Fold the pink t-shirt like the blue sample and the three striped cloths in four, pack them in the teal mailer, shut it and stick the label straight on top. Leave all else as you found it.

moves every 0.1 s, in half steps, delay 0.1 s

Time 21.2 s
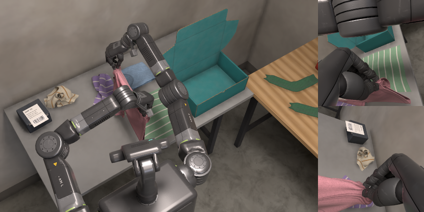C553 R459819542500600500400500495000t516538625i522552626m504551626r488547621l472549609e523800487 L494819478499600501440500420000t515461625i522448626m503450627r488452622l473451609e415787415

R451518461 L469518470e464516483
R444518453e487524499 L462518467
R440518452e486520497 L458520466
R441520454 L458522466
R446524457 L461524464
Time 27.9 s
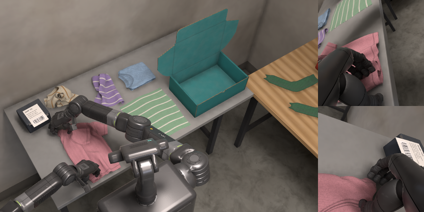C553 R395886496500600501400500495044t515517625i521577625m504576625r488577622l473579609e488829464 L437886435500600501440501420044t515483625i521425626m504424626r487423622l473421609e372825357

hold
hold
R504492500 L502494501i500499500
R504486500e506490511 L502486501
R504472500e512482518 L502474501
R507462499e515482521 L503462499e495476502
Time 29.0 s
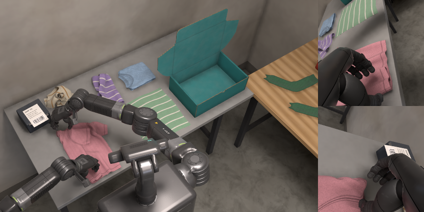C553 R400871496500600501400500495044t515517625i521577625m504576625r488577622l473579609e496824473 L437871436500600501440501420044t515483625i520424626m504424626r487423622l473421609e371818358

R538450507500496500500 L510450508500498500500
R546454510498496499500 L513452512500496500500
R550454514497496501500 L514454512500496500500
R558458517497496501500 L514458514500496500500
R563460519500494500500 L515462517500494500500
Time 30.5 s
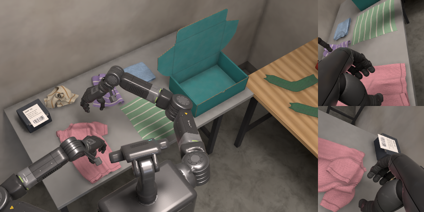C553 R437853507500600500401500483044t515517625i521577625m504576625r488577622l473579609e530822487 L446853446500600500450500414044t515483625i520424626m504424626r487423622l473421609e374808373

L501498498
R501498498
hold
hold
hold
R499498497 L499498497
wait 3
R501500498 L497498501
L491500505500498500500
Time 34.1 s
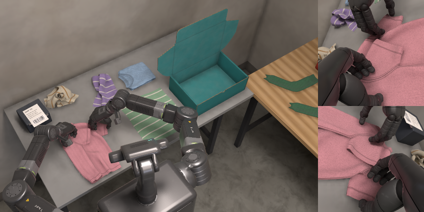C553 R441887504500600500400500491044t515517625i521577625m504576625r488577622l473579609e538837483 L406886484500600501457501410044t515483625i520424626m504424626r487423622l473421609e385827387

R500508496 L501504498
R502506496
Li501499500
Ri501500501
Rm501501501 Lm500500499
hold
Rt500505500i500495500m500496500r500495500l500494500 Lt500499500
Ri500494500m500495500
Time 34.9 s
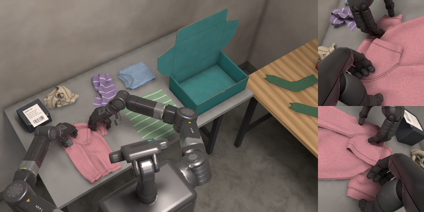C553 R441887504499600501400499491041t515518625i521575626m504575625r488576622l473577609e538838482 L406887484500600501457501410044t515483625i521424626m504424625r487423622l473421609e385827387

Rt500505500m500495500r500495500l500494500 Li500500499m499499500
Rt500505500i500494500m500495500r500495500l500495500
Rt500505500i500494500m500495500r500495500l500495500
Rt500505500i500494500m500495500r500495500l500495500 Lt500500499
Rt500505500i500494500m500495500r500495500l500495500 Lm500500501
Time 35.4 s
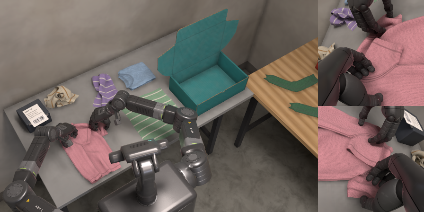C553 R441887504499600501400499491025t515526625i521567626m504566625r488567622l473568609e538838482 L406887484500600501457501410044t515482624i521424625m503423625r487423622l473421609e385827387

Rt500505500i500494500m500495500r500495500l500496500 Li500500501
Rt499505500i500494500m500495500r500495500l500496500 Lm501500501
Rt499505500i500493500m500495500r500495500l500496500
Rt500505500i500493500m500495500r500495500l500496500
Rt500506500i500493499m500495500r500495500l500496500 Lt500500501
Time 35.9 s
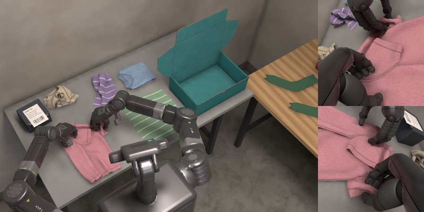C553 R440887504499600501400499491010t515534625i521559626m504559625r488559622l473561609e538838482 L406887484500600501457501410044t515482624i521424626m504424626r487423622l473421609e385827387

Rt500506500i500492499m500495500r500495500l500496500
Rt500506500i500498499m500495500r500495500l500496500
Rt500507499m500494499r500495500l500496500 Li499500500m500501500
Rt500509499m500494499r500495500l500496500 Lt500501500
Rt500506498i500498499m500499499r500495500l500495500
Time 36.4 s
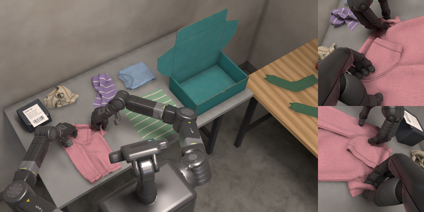C553 R441887504499600501400499491003t515537626i521557626m504554626r488552622l473556609e538838482 L406887484500600501457501410043t515482625i521424626m504424626r487423622l473421609e385827387

Rt502522491i499488496m500495497l500495500
Rt505538480i499479491m501489494
Rt507547470i498473487m501485493 Lm499500500
hold
Li501500500
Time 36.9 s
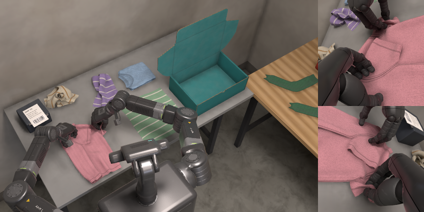C553 R441887504499600501400499491000t516542624i520556626m502553626r488548622l473550609e538838482 L406887484500600501457501410044t515483624i520424626m504424626r487423622l473421609e385827387

hold
Rr500499500l500499500
Ri498473487
hold
R505506498 Li500501500m500500499
R506504500i498472486 L499500497
R509502504t506544472 Lm501500500
R513498505 L497500497
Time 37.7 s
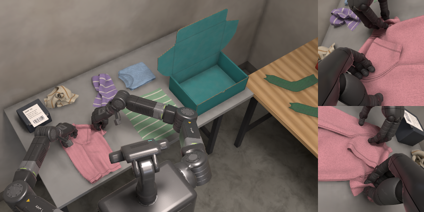C553 R441887504499600501400499491000t516543624i522556626m502553626r488548622l473549609e538838482 L406887484500600501457501410044t515483624i521424626m504424625r487423622l473421609e385827387

R519494508 L496500494i500501499
R520492510m503486492 L494500493
R521492513 L492500493e495492496
R523492514 L491500490e495492496
R523492514 L489500489e496496494
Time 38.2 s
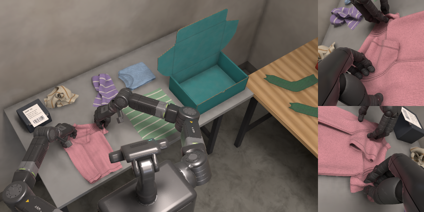C553 R445886507500600500400500491000t516544624i522557626m502553626r488548622l473549609e541837483 L405887484500600501457501410044t515483624i521424625m505423625r487423622l473421609e384826386

R523494514 L489500489i499500501m499501500
R521496513 L490500492
R517496511 L492498493
R512496507 L494500493
R507498503 L496500494
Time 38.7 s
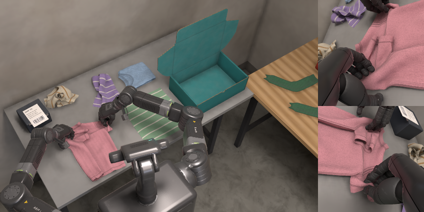C553 R450885510500600500400500491000t516544624i522557626m502553626r488548622l473549609e544836483 L403887482500600501457501410045t515483624i521423626m504424625r487423622l473421609e383826384

R504498502 Li500502500
hold
L499500497
hold
Li500502499
Li500503499
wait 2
Li501501500
L501496498
L501490498
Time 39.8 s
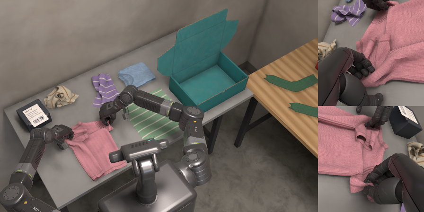C553 R450885510500600500400500491000t516544624i522557626m502553626r488548622l473549609e544836483 L402887482500600501457501410044t515483624i521424625m504424625r487423622l473421609e383826384

L501478498m501501500
L501462498
L504446495i499499500
L507436492m500499500
L514430486m499499500
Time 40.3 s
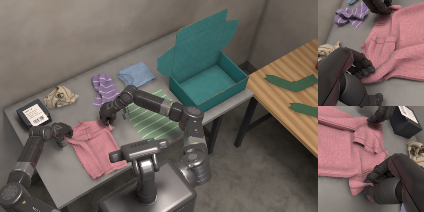C553 R450885510500600500400500491000t516544624i522557626m502553626r488547622l473549609e544836483 L403878481500600501457501410043t515483624i521424625m505424625r487423622l473421609e381822383

L524430479
L537432472500502500500e485462485
L549434464500504500500
L554442462500504500500
L555450460498504499500
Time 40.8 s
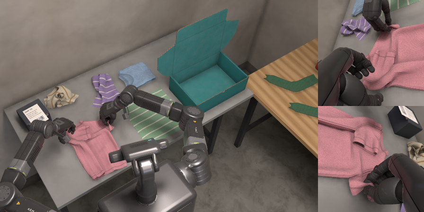C553 R450885510500600500400500491000t516544624i522557626m502553626r488547622l473549609e544836483 L410863475500600501456501410044t515483624i521424625m504424625r487423622l473421609e377813378

R501498498 L556456463498506499500
L558462463
L563466463500506500500
L565472464e498480499
L563476467500506500500
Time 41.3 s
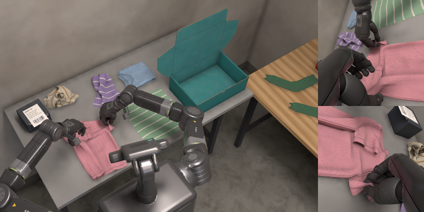C553 R450885510500600500400500491000t516544624i522557626m502553626r488547622l473549609e544836483 L426853465499600501452500412044t515483624i521424625m504424625r487423622l473421609e376809376

L554482473
L541488478
L528492483498502499500
L517496490
hold
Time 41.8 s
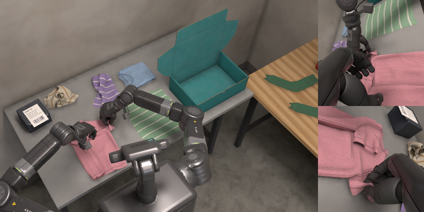C553 R450885510500600500400500491000t516544624i522557626m502553626r488547622l473549609e544836483 L435851461499600500450500413044t515483624i521424625m504424625r487423622l473421609e376807377

hold
hold
L506500496500502500500t500495500i500504500m500505500r500505500l500505500
L514502497502504501500
L528506496502508501500t500499500i500500501m501500500
L541512495500512500500t501490498i500504499m500502499
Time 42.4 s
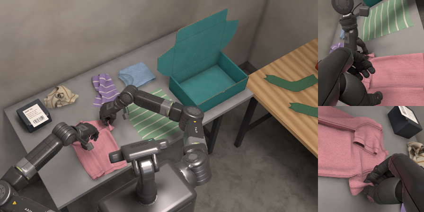C553 R450885510500600501400500491000t516544624i522557626m502553626r488547622l473549609e544836483 L439852460499600501447500415038t515479624i521426626m504427625r487428622l473426609e377808379

L554520494500516500500t500499500i500502500m500501500
L563526493500518500500t500494499i500504500m500503500
L566534492500518500500t499503501i500499501m500500501
L566538492501518498500e521518534
L561542493501518498500
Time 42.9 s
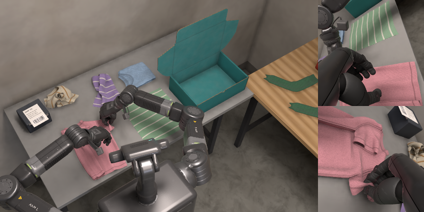C553 R450885510500600500400500491000t516544624i522557626m502553626r488547622l473549609e544836483 L454860459500600500435500424033t515477624i521429626m504428626r487428622l473426609e381812386

L557546493500516500500t500502500
L552548495500516500500
L547550496500514500500
L543556494500514500500
L540562492503512499500
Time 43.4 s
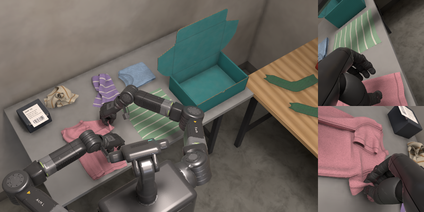C553 R450885510500600500400500491000t516544624i522557626m502553626r488547622l473549609e544836483 L466873458500600500426500433035t515478624i521429626m504428626r487428622l473426609e387819393

L528562494503510499500
L519560495
L508550497500502500500
L502540496
L499528497
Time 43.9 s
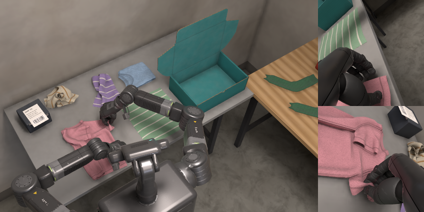C553 R450885510500600500400500491000t516544624i522557626m502553626r488547622l473549609e544836483 L469885458500600500423500436035t515478624i521429626m504428626r487428622l473426609e390827394

L499518497
L501510498
hold
L499506497t500499500
hold
hold
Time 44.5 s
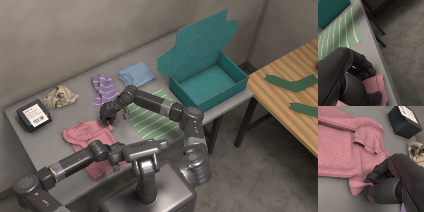C553 R450885510500600500400500491000t516544624i522557626m502553626r488547622l473549609e544836483 L469887458500600501423500436036t515479624i521428626m504428626r487428622l473426609e391829394

L499504497t500495500i500506500m500506500r500505500l500505500
hold
Li500507500m500506500r500506500l500505500
Lt501495500i500507500m500506500r500506500l500505500
Lt501495500i500507500m500506500r500506500l500505500
Lt501495500i500507500m500506500r500506500l500505500
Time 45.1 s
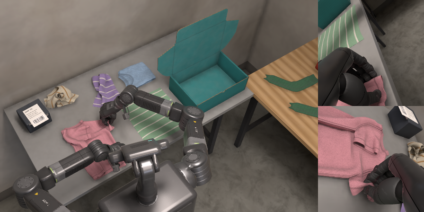C553 R450885510500600500400500491000t516544624i522557626m502553626r488547622l473549609e544837483 L469887458500600501423500436019t514474625i521440626m504439626r487438622l472435609e391829394

Lt501495500i500507500m500506500r500506500l500505500
Lt500494500i500507500m500506500r500506500l500505500
Lt500494500i500508499m500506499r500506500l500505500
Lt501494499i500508498m500506499r500506500l500505500
Lt501494500m500506500r500506500l500505500
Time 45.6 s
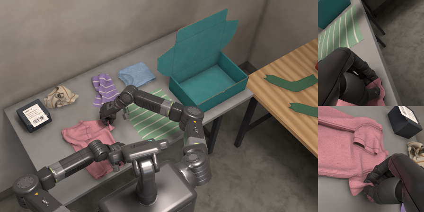C553 R450885510500600500400500491000t516544624i522557626m502553626r488547622l473549609e544836483 L469887458500600501423500436005t514468625i521450625m504447625r487447622l472442609e390829394

Lt501494500i500503499m500505500r500506499l500505500
Lt501498500i501500500m500501500l500507500
Lt503480493i499510496m501505497
Lt505463482i497520490m501510494
Lt507454473i496526486m501513493
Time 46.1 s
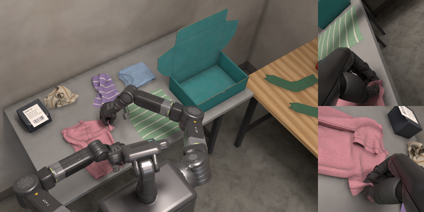C553 R450885510500600500400500491000t516544624i522557626m502553626r488547622l473549609e544837483 L469887458500600501423500436000t514464624i522451625m504452625r487452621l472451609e390829394

hold
hold
Lt507456473i496526485m501513493
hold
hold
R499492497 L499502497m501514492
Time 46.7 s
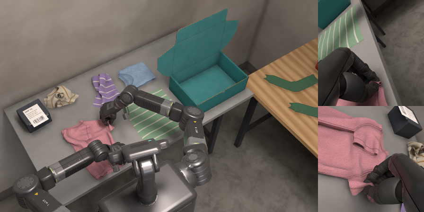C553 R450885510500600500400500491000t516544624i522557626m502553626r488547622l473549609e544836483 L470888458500600501423501436000t514462624i522451625m505452625r487452621l472451609e390829394

R499486497 L499500497
R495476496 L499494497e499490502
R493468495 L499486497
R489458491 L501480498i496527485
R484454487 L501476498
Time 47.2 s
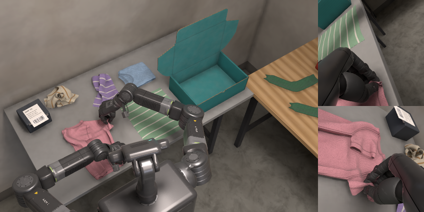C553 R449879510500600501400500491000t516544624i522557626m502553626r488547622l473549609e544834484 L470885458500600500423500436000t514461624i522451625m504453625r487452621l472451609e390827394

R476454484 L499474497
R473460480 L497474497
R467466476 L493476495
R462468472 L491476494
R456472469e464484503 L490478494
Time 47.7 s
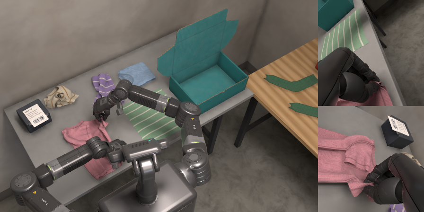C553 R442871505500600500400500491000t516544624i522557626m502553626r488547622l473549609e538831485 L469880458500600501423500436000t514461624i522451625m504453625r487452621l472451609e389824394

R455476467 L489482491
R453486466 L487488490
R455494467 L487494490
R455504467 L485496489
R455508467 L484500487
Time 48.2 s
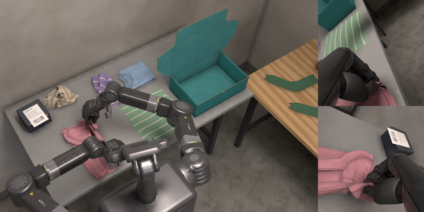C553 R431868498500600500400500491000t516544624i522557626m502553626r488547622l473549609e529830485 L465878456500600501423500436000t514461624i522451625m504453625r487452621l472451609e387822391

R455514467 L480500485
R455518467 L481502484
R461522469 L481504484
R465524470 L485506485
R469530475 L486512488
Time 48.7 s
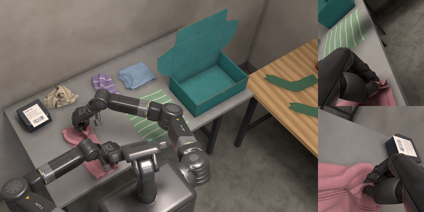C553 R420874490500600500400500491000t516544624i522557626m502553626r488547622l473549609e520832482 L460879452500600501423501436000t514461624i522451625m504452625r487452621l472451609e383823386

R472534478 L487518488
R479534483 L489520489
R486528488 L490518492
R491520490 L494512493
R496512494 L497508497
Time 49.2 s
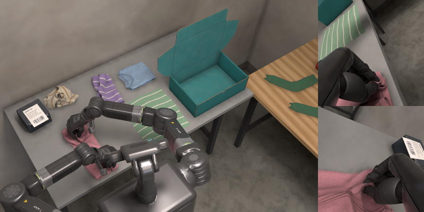C553 R415881487500600500400500491000t516544624i522557626m502553626r488547622l473549609e515835479 L458883451500600500423500436000t514461624i522451625m504452625r487452621l472451609e382825383

R497506497 L499504497
hold
R501498498
hold
hold
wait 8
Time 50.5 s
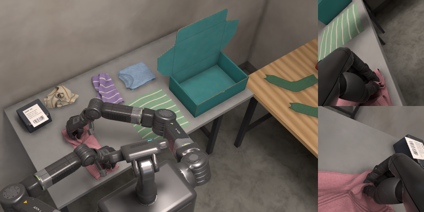C553 R415882487500600501400500491000t517544624i522557626m502553626r488547622l473549609e515836478 L457884451500600501423500436000t514461623i522451625m504452625r487452621l472451609e382825383

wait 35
R504496500 L503498499
R506494502 L503496499
R509490506 L503494499
R512486507e510490508 L504494500
R517486511e515488511 L507494499
R521488513 L507494499
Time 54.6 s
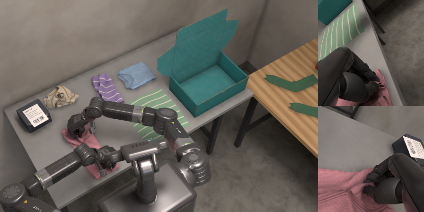C553 R417880489500600501400500491000t517544624i522557626m502553626r488547622l473549609e517834480 L458883451500600500423500436000t514461623i522451625m504452625r487452621l472451609e382825384

R521492513 L506496500
R522496515 L506498500
R523504514 L506500500
R523508514 L506502500
R519510512 L506504500
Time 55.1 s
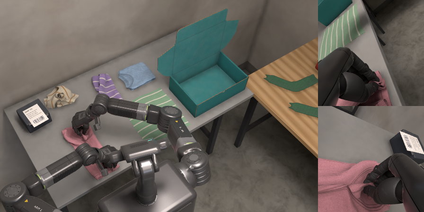C553 R423881493500600501400500491000t517544624i522557626m502553626r488547622l473549609e522835481 L460884451500600501423500436000t514461623i522451625m504452625r487452621l472451609e383825384

R513510510 L506504500
R509508506
R507504505
R504502502
hold
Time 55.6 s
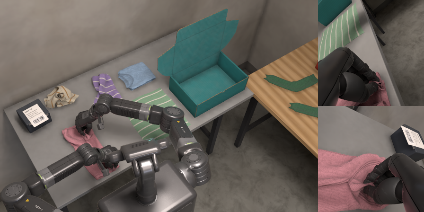C553 R424883494500600500400500491000t517544624i522557626m502553626r488547622l473549609e523836481 L460884451500600500423500436000t514461623i522451625m504452625r487452621l472451609e383826385

hold
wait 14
R501504498 L502508501e502498505
R501510498 L504514502
hold
L503504499
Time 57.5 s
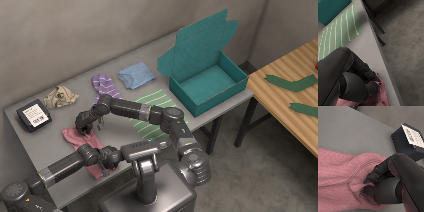C553 R424884494500600500400500491000t517544624i522557626m502553626r488547622l473549609e523836481 L460886452500600500423500436000t514461623i522451625m504452625r487452621l472451609e384826386

hold
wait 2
Rt504538476i497475488m503489494r500502500l499502501 Lt507462478i497523488m501510494r500498501l500498500
Rt501515492i498492496m502502498r500508500l498509502 Lt504482491i499502498m500496498r500490501l498491501
Rt499486500i499511499m501517500r499527502l498520501 Lt501509500i500483501m499482500r499479502l499480501
Rt498474501i499517499m500520500r499529501l500522500 Lt500520501i499480500m498478500r500478501l500479500
